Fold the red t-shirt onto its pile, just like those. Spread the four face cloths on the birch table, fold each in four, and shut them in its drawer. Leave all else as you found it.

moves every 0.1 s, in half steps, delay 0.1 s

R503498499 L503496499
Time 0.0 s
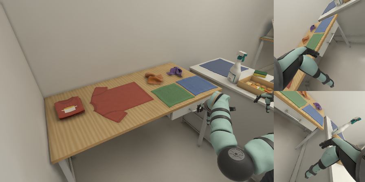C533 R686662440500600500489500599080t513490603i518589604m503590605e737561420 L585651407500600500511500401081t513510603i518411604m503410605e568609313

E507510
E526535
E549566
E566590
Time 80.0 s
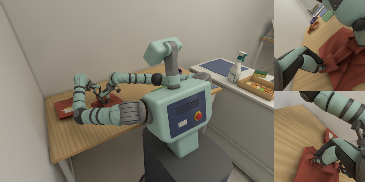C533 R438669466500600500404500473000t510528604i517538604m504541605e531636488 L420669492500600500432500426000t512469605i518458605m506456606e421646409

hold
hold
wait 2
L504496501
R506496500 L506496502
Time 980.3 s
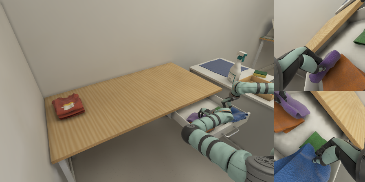C533 R652690464519592466455539580003t511525605i518541605m503542607e724632433 L603690447488595528547531417004t513472605i518456606m502455608e558645372

R484514526508500503500 L511512476
R484512528507500505500 L512510479498500499500
R484510526505500504500 L510510478498500499500
R483508524506500502500 L510512478498500499500e503506499
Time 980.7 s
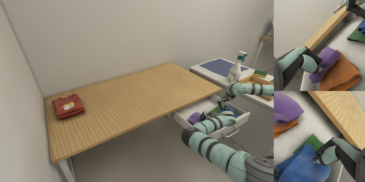C533 R648694471517594469454535582003t511525605i518541605m503542607e720636434 L606693443489596527547529417004t513472605i518456606m502455608e559649371

R484508522508500503500 L509510480498500499500
R486506521507500505500 L509508482
R489504519507500505500 L509508482
R489504519508500503500 L506506483
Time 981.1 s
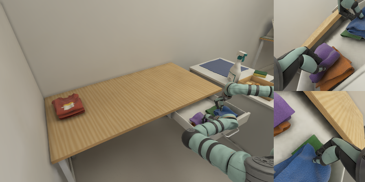C533 R645697477514595473453531583003t511526605i518541605m503543607e716639435 L608696439489596526547528416004t513472605i518457606m502455608e559651370

R488504517508500503500 L505506485
R491502514506500502500 L505504487
R494500504504500501500 L503502491
R498498499
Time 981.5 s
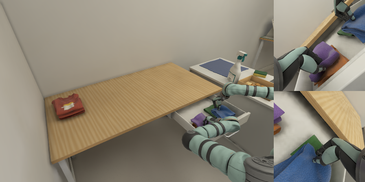C533 R643698480513596477453526584003t511526605i518541605m503543608e713641435 L609698436489596526547528416004t513473605i518457606m502455608e559653369

R501496498502500501500
R501496498
hold
Lt505462480
R498496499t505531486i498485492m502490493 L501496496t503471487i498517492m502511493
R497494501t502511496i500503499m500508499 L502494494t501491496i499499498m501496497
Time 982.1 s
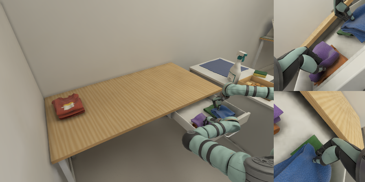C533 R643698481513597478453526584003t511526605i518542605m503543608e713641435 L609698436489596526547528416004t513473605i518457606m502455608e559653369

R497492501t501494499i500517500m500514499 Lt500508499i500485500m501486498
Rt500489500i499518501m497517498 L500496494t500511499i500483500m500486498
R498494499t500487500i499517499m498514497 L500494494t500513499i500483498m500486498
R497494501t500492500i499509499m499508498 L502492494t500508500i500490499m500492499
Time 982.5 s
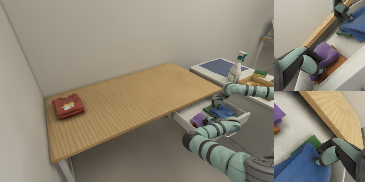C533 R642698481513597478453526584019t513523604i518555606m504555607e713641435 L609698436489596526547527416020t513477604i518445606m504444606e559654369

R497494501t500498500i500502499m500502500 L502494494t500503500i500497499m500497500
R497494501 L502494494t500499501i500501501m500501501
R497492501 L502494494
R497492501m500499500 L500494494t500499500m500501500
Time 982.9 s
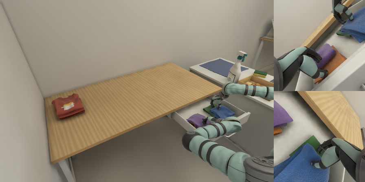C533 R642697482513597478453526584034t512516605i517563605m504563605e712641435 L610697435489596526547527416035t513484604i518437605m504437605e560654369

Li500501500
hold
hold
R499480497 L501482498
